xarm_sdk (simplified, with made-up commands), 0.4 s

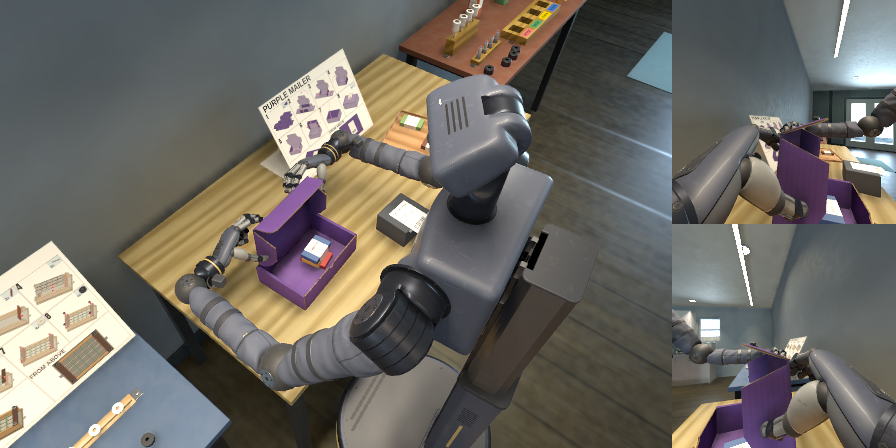R 515 -164 184, -34 81 -47, 53 58 62, 79, tips 17 1 126, 21 94 126, 4 95 125, -13 97 121, -28 96 106. L 526 27 180, -42 -78 -47, -48 63 -61, 84, tips 16 3 125, 24 -97 125, 6 -96 125, -10 -40 66, -21 -39 60. Base. Camera -32 545 1161, 34 -53 -78, -85 -53 0
right.set_servo_cartesian([515.2, -164.1, 183.9, 127.0, -38.6, 177.4])
right.set_gripper_position(696)
right.move_thumb(16.6, 1.0, 125.5)
right.move_index(20.9, 94.3, 126.3)
right.move_middle(3.9, 94.8, 125.3)
right.move_ring(-12.7, 97.0, 121.5)
right.move_little(-27.8, 96.4, 106.4)
left.set_servo_cartesian([525.6, 27.2, 180.5, -127.4, -39.5, 177.7])
left.set_gripper_position(745)
left.move_thumb(16.0, 2.8, 124.6)
left.move_index(23.5, -96.9, 125.2)
left.move_middle(6.4, -96.0, 125.4)
left.move_ring(-10.1, -39.7, 66.2)
left.move_little(-21.3, -39.1, 59.7)
base.move(0.0, 0.0, 0.0)

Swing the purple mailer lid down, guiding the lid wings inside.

right.set_servo_cartesian([473.3, -158.9, 165.8, 126.7, -15.4, 177.6])
right.set_gripper_position(742)
right.move_thumb(15.4, -2.8, 124.5)
right.move_index(20.9, 96.3, 124.9)
right.move_middle(3.9, 96.4, 125.4)
right.move_ring(-12.6, 97.1, 121.5)
right.move_little(-27.8, 97.1, 105.5)
left.set_servo_cartesian([482.2, 25.2, 163.2, -126.9, -15.9, 177.4])
left.set_gripper_position(740)
left.move_thumb(14.6, 2.7, 123.6)
left.move_index(23.3, -96.3, 125.2)
left.move_middle(6.3, -96.5, 125.4)
left.move_ring(-10.1, -40.2, 66.4)
left.move_little(-21.0, -39.2, 59.6)
